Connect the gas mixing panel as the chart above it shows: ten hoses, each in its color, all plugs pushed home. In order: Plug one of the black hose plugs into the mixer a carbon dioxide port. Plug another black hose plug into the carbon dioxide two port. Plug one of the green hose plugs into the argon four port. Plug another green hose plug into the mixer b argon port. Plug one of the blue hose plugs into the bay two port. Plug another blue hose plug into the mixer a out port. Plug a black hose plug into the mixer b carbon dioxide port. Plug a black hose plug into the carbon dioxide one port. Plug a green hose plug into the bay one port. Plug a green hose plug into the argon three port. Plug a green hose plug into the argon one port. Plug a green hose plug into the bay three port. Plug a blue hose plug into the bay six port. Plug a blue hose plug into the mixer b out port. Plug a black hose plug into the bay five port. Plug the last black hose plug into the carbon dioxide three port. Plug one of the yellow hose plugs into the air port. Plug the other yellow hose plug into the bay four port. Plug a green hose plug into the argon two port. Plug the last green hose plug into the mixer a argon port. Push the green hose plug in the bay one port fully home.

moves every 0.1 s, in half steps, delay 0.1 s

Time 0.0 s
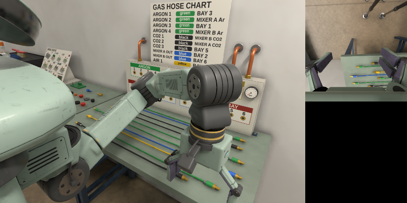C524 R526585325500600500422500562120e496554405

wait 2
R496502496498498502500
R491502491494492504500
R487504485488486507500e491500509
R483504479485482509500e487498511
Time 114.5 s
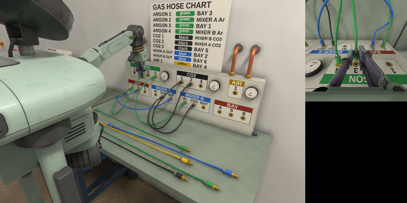C524 R485574517512598517419500559015e423549443

R507498510
R507500512
R509500509502500500500
R509500509
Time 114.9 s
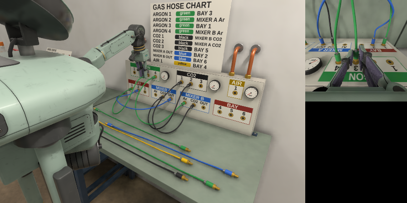C524 R486574519512598516419500559015e426550444

R509500511502500498500
R511502513
R511502513504500498500
R513502515
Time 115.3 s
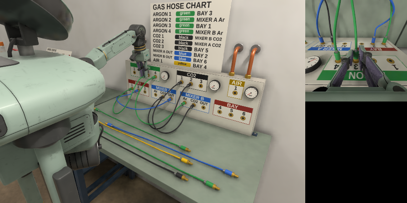C524 R487574520512598516419500559015e428550445

R513502517506500496500
hold
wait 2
R504500506502500498500
R502500502500500500511
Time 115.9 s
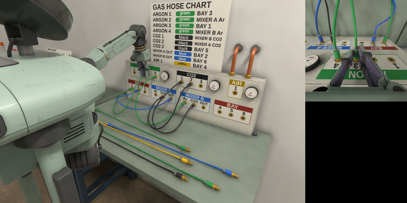C524 R487574521513598517419500559015e429550445

hold
hold
hold
R496496498500498500500
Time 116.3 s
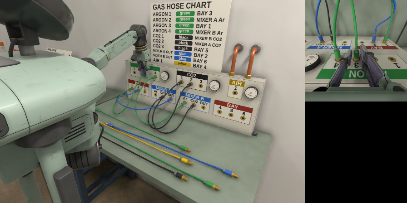C524 R488574521513598517419500559026e429550445

R485478489500486500500
R466458478500470500500e476468478
R438468472500454500500e446478473
R412494472500442500500e422498475
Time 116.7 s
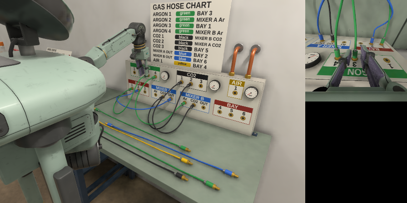C524 R485570519511598518414500551026e427547443

R396526479500438500500
R391542481500438500504
R389550483500438500500
R393552485498440498500e423510463
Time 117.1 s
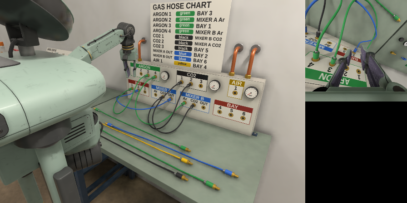C524 R465573514502598522401500511026e409548437

R395554485498440500500e430520465
R391554483498440500500e432534470
R391554483500440500500
R393552485500442502500
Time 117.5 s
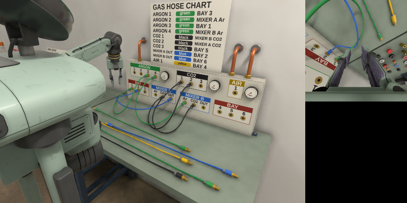C524 R443584511494598521405501468030e394553430

R395552483498442502500
R401550485498444500500
R419540487500454500500e468510472
R443526492500468502500
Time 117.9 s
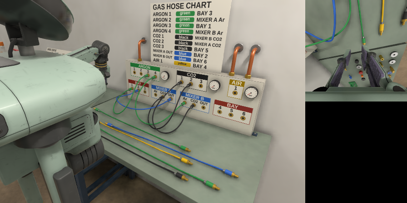C524 R421594507486598516426500433030e383558424

R468516494500482502500
R482510497500490500500
hold
R498500500
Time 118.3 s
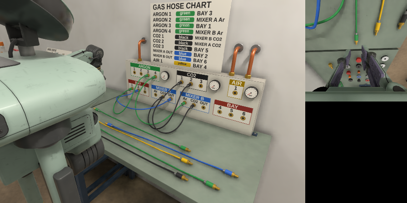C524 R413598506483597514438500422030e380558421

hold
hold
R506526496
R510552493
R513574491e488528501
